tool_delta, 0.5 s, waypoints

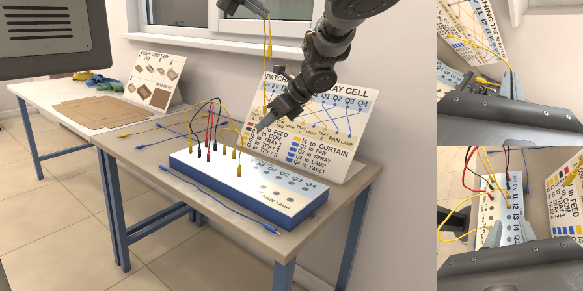R 133 291 818, -52 77 37, 57 0 82, 36. L 124 -2 908, 85 51 17, 52 -86 -2, 2. Base. Camera 1208, 1 40 92, 100 -1 0

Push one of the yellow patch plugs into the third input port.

R500500500 L444474494498501497498 B500500500
